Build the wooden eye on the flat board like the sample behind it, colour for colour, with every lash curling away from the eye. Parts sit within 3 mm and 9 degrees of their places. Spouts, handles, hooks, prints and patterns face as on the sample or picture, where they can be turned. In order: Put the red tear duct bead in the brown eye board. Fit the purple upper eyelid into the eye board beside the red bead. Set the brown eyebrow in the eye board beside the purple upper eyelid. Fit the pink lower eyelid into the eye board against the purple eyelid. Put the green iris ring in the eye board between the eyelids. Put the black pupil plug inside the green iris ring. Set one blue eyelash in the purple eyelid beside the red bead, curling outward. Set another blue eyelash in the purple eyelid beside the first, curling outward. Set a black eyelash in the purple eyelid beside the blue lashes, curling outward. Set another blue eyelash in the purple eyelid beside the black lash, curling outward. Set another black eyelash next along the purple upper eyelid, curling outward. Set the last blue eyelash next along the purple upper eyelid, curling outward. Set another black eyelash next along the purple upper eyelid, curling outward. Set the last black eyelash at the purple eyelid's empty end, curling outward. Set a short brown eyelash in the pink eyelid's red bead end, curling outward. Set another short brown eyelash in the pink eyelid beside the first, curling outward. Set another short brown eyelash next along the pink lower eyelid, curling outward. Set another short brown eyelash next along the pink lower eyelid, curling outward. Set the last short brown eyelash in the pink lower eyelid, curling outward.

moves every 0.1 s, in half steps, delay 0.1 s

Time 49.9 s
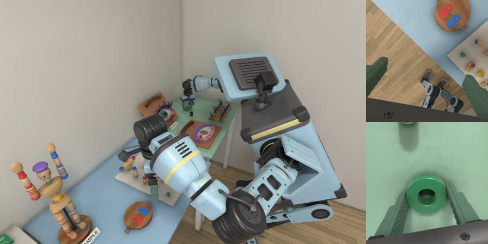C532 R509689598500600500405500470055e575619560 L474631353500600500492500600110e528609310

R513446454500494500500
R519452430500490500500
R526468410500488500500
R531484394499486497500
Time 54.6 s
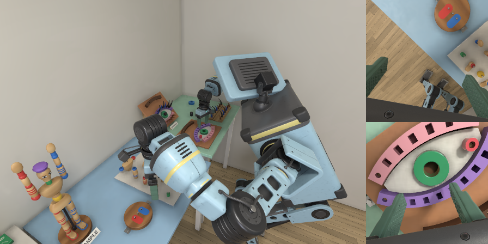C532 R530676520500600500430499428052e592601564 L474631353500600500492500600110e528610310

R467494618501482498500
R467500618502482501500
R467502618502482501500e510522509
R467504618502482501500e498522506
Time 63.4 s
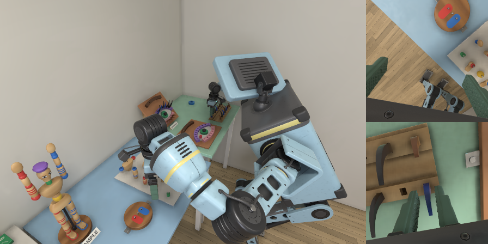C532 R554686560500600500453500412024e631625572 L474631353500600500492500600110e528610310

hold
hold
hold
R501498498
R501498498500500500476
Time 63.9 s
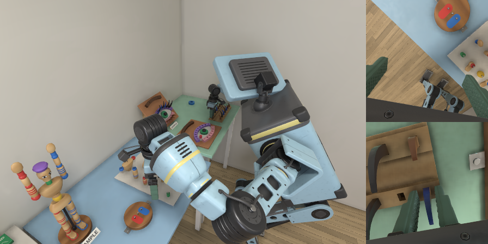C532 R555687560500600500453500412024e631625572 L474631353500600500492500600110e528610310

hold
hold
hold
R498496499
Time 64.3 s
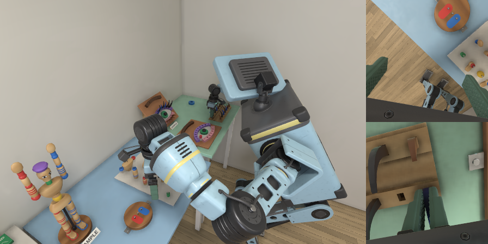C532 R555687560500600500453500412008e631625572 L474631353500600500492500600110e528610310

R498474499
R496450494500498500500
R483440467500492500500
R468444439500484500500e455454502
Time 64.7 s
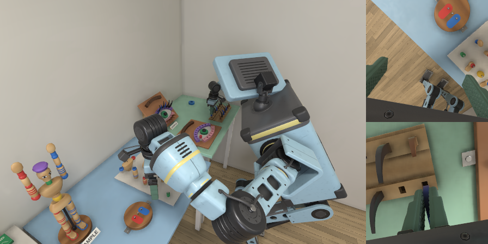C532 R554679559500600500454500411008e630624572 L474631353500600500492500600110e528610310

R454460415500476500500e433444499
R447480398498472499500
R445492391498470499500
R445498391500470500500
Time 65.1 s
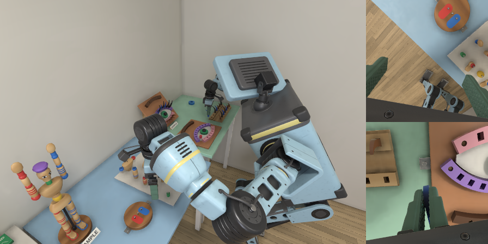C532 R542672536500600500474500403008e611607570 L474631353500600500492500600110e528609310

R445500391499470502500
R443502391497470501500
R443504391497470501500
R445506393500470500500e395478442
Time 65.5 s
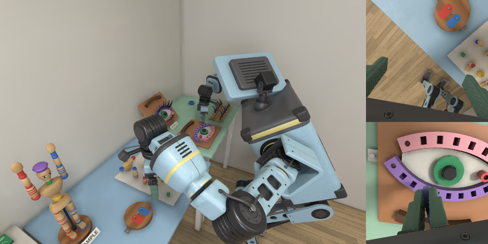C532 R530672512500600500497500400008e587596560 L474631353500600500492500600110e528609310

R449512401500472500500e403494443
R453522413499476502500e415522453
R467530441499484502500e439540474
R483532469497492501500e465544491
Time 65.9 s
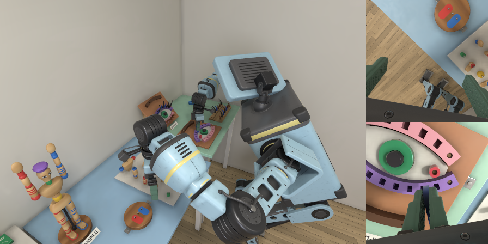C532 R521677494501600500515500401008e568600550 L474631353500600500492500600110e528610310

R493520489497496501500e487526500
Re497508501
hold
R500500500
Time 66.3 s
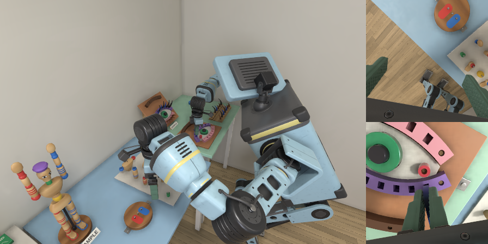C532 R520679492500600499517499401008e567603550 L474631353500600500492500600110e528609310

hold
R497502501
R497504501
R500508500
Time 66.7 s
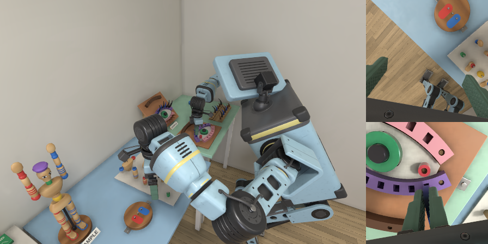C532 R519680492500600499516499401008e567603550 L474631353500600500492500600110e528609310

R500510500
R500510500
R500512500
R500512500
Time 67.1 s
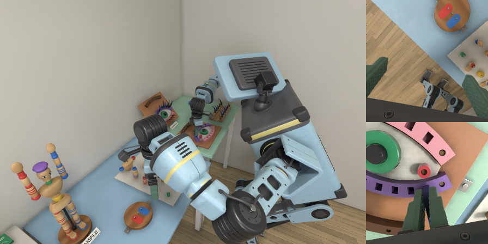C532 R519682492500600499516499401008e566604550 L474631353500600500492500600110e528609310

R500512500
R500514500
R500516500
R500514500
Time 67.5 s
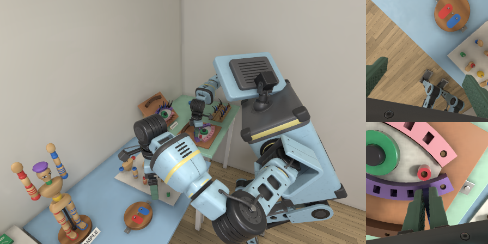C532 R519684492500600499516499401008e565605550 L474631353500600500492500600110e528609310

R500500500
hold
hold
hold
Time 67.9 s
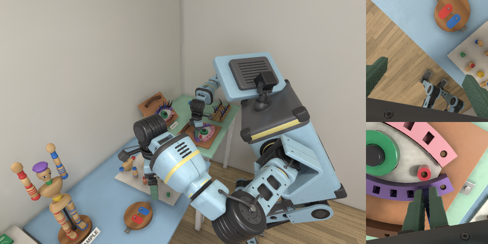C532 R520684492500600499516499401008e565605550 L474631353500600500492500600110e528609310

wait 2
R500500500500500500510
R500500500500500500504
R500498500
R500476500
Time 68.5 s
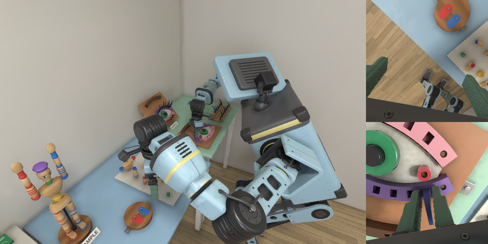C532 R520684492500600499516499401012e566605550 L474631353500600500492500600110e528609310

R500450500500502500500
R508434509500512500500
R515430520500526500500
R528444537500548500500
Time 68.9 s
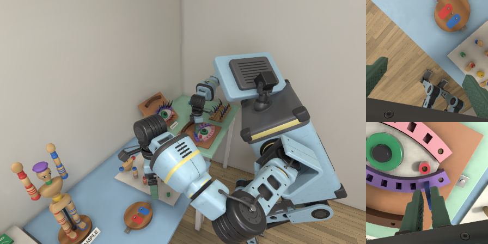C532 R520673494500600499510499400012e571598552 L474631353500600500492500600110e528609310

R541464549500570500512e560486535
R544482557500582500500e565496538
R547496562501586498500e567506539
R547502562499586497500
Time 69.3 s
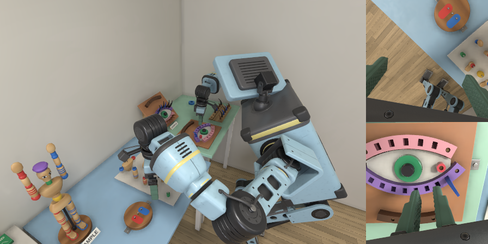C532 R529666505499600500458499409024e585597560 L474631353500600500492500600110e528609310

R547502562500588500500
R547502562500588500500
R547502562500586500500
R547504562500586500500
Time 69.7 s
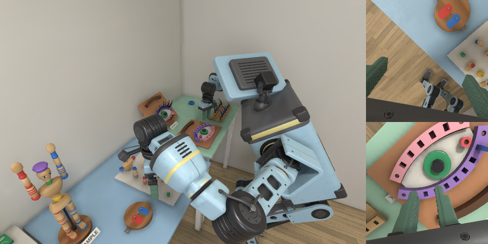C532 R539666518499600499411499455024e602601567 L474631353500600500492500600110e528609310

R549504561501586498500e574544525
R548502560501588498500
R547502562500588500500
R547502562500586500500
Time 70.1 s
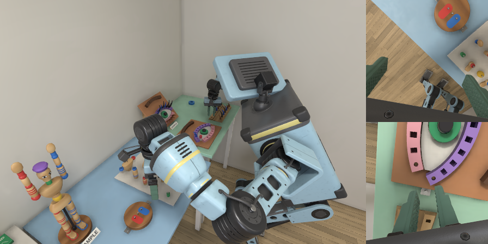C532 R550667532499600500402499520024e619611571 L474631353500600500492500600110e528609310

R549504563500586500500
R547504562501586498500
R548504560501586498500
R548502560500588500500
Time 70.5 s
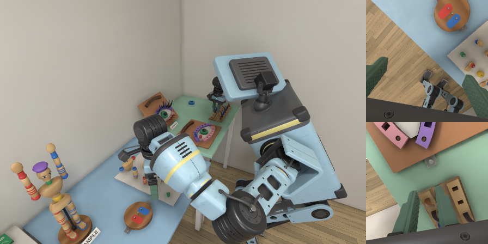C532 R560667545500600500435500576024e634626572 L474631353500600500492500600110e528609310

R547502562500588500500
R547502562501586498500e543556485
R547504562501586498500e542548482
R544508559500582500500e538538481
